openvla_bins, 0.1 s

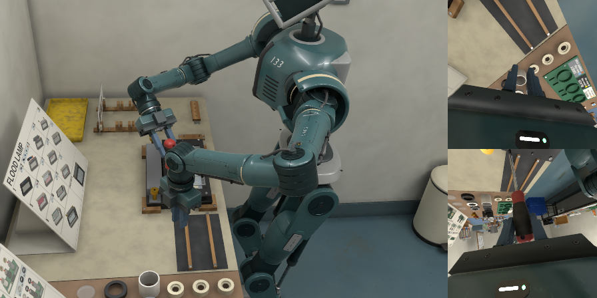R -162 6 1502, 43 89 -14, 80 -30 52, 33. L -116 187 1333, -7 80 60, 69 47 -55, 20. Base. Camera 1124, 7 -80 -59

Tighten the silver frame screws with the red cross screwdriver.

128 129 129 128 128 128 47 128 128 128 128 128 128 46 128 128 128
